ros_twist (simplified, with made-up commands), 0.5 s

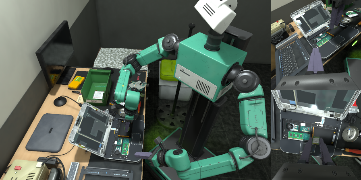R 424 -158 83, 11 -10 -99, -69 -72 0, 25. L 492 11 104, 28 -77 -57, -96 -22 -17, 0. Camera 821 357 963, -49 -55 -68, -75 66 1

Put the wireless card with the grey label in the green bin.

right_twist: {linear: {x: -0.032, y: -0.141, z: 0.150}, angular: {x: -0.10, y: -0.10, z: -0.05}}
right_gripper: {position: 0.023}
left_twist: {linear: {x: 0.000, y: 0.000, z: 0.000}, angular: {x: 0.00, y: 0.00, z: 0.00}}
left_gripper: {position: 0.000}
